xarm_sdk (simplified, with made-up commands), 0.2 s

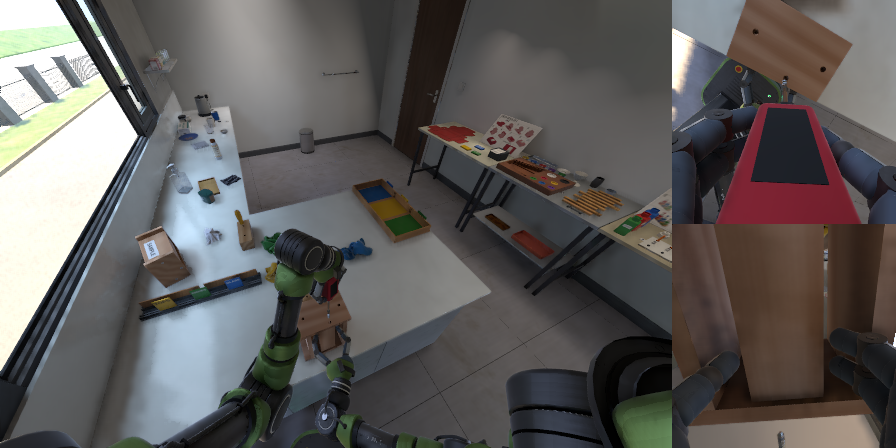R 426 -12 1004, 96 28 0, -28 96 0, 67, tips 0 -43 146, 12 42 146, -12 41 147. L 445 -21 1273, -1 1 -100, 62 -78 -2, 35, tips 0 27 144, 12 -25 146, -12 -25 146. Base. Head -6 43. Camera 115 -9 1838, 72 -7 -69, -10 -99 0
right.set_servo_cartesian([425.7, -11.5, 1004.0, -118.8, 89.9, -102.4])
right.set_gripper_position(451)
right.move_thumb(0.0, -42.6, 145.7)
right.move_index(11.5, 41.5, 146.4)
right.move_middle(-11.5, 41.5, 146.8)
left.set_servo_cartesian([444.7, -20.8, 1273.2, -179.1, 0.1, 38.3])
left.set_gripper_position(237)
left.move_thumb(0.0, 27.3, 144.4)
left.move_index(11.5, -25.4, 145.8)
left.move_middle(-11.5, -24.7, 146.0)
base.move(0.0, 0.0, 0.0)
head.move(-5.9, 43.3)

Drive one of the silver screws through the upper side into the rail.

right.set_servo_cartesian([433.0, -9.3, 1002.0, -153.6, 89.8, -137.2])
right.set_gripper_position(453)
right.move_thumb(0.0, -42.8, 145.8)
right.move_index(11.5, 41.9, 146.5)
right.move_middle(-11.5, 41.8, 146.8)
left.set_servo_cartesian([444.4, -21.1, 1274.2, -179.1, 0.1, 38.3])
left.set_gripper_position(137)
left.move_thumb(0.0, -7.1, 130.2)
left.move_index(11.5, 5.2, 132.1)
left.move_middle(-11.5, 6.0, 132.2)
